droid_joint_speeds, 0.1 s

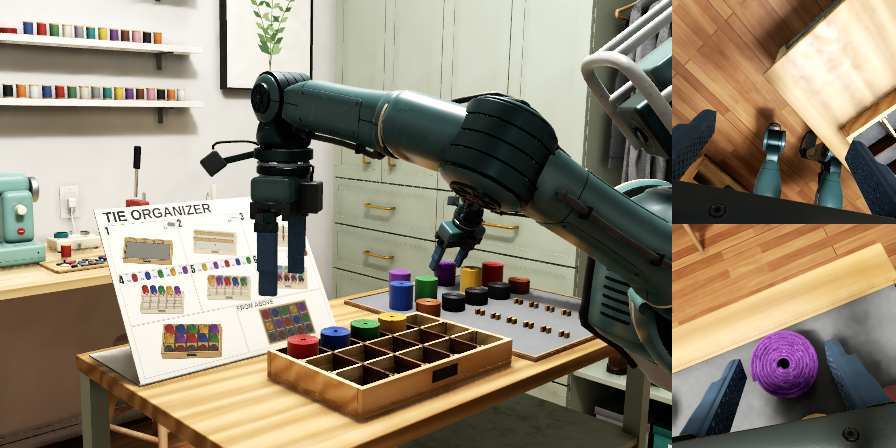R joints 64 88 -63 57 -100 61 17, 396 -788 62, 35 -37 -86, -72 -70 1, 68. L joints 125 27 -112 69 -60 97 -142, 533 182 242, 0 0 -100, 0 -100 0, 110. Torso joints 270. Base. Camera 289 1025 443, 21 -97 -16, -98 -21 2

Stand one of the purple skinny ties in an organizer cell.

[0.00, 0.00, 0.00, -0.01, 0.04, -0.01, -0.01, 0.39, 0.00, 0.00, 0.00, 0.00, 0.00, 0.00, 0.00, 0.00, 0.000, 0.000, 0.000, 0.00]
